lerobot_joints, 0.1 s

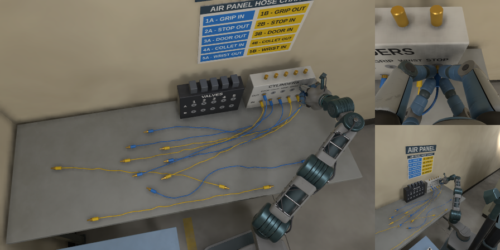R joints 12 48 38 47 -53 46 140, 680 -427 134, 72 -14 -68, -61 -61 -51, 13, tips 0 -15 158, 15 0 157, 0 17 158, -17 0 158. Torso joints 382. Base. Camera 176 332 1226, 43 -16 -89, -33 -94 1
{"j1.pos": 12.0, "j2.pos": 48.4, "j3.pos": 38.4, "j4.pos": 47.0, "j5.pos": -53.1, "j6.pos": 45.9, "j7.pos": 139.7, "grip.pos": 8, "thumb_x.pos": 0.0, "thumb_y.pos": -15.2, "thumb_z.pos": 157.7, "index_x.pos": 15.4, "index_y.pos": 0.0, "index_z.pos": 157.1, "middle_x.pos": 0.0, "middle_y.pos": 17.2, "middle_z.pos": 158.1, "ring_x.pos": -16.9, "ring_y.pos": 0.0, "ring_z.pos": 158.1, "t1.pos": 381.7, "forward.pos": 0.0, "left.pos": 0.0, "turn_left.pos": 0.0}

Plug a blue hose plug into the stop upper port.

{"j1.pos": 11.9, "j2.pos": 48.4, "j3.pos": 38.6, "j4.pos": 47.0, "j5.pos": -52.9, "j6.pos": 45.7, "j7.pos": 139.7, "grip.pos": 0, "thumb_x.pos": 0.0, "thumb_y.pos": -15.0, "thumb_z.pos": 157.5, "index_x.pos": 15.4, "index_y.pos": 0.0, "index_z.pos": 157.0, "middle_x.pos": 0.0, "middle_y.pos": -12.8, "middle_z.pos": 139.1, "ring_x.pos": 11.1, "ring_y.pos": 0.0, "ring_z.pos": 140.1, "t1.pos": 381.7, "forward.pos": 0.2, "left.pos": 0.0, "turn_left.pos": 0.0}
